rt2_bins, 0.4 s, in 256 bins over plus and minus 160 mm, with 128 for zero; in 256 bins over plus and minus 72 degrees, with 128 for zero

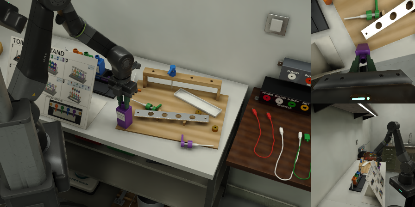R 154 -387 968, 0 0 -100, -75 -66 0, 21. Base. Camera -1065 -189 2095, 71 -19 -67, -25 -97 1

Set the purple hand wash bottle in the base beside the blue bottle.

0 137 125 160 128 128 128 212 128 128 128
